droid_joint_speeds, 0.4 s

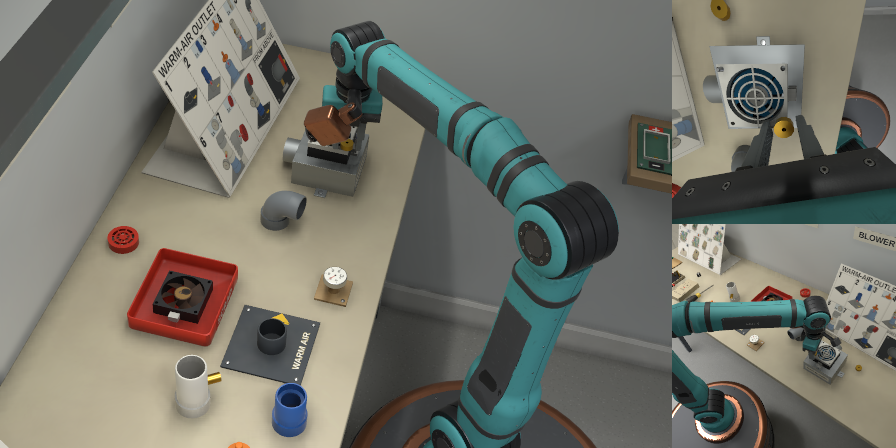R joints 44 -8 107 0 81 -148, 433 -354 113, 1 0 -100, -97 -24 0, 33. Camera 187 1046 1326, 12 -69 -71, -96 -25 8

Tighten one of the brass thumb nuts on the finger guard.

[0.00, 0.00, 0.00, 0.00, -0.01, 1.33, 1.00]
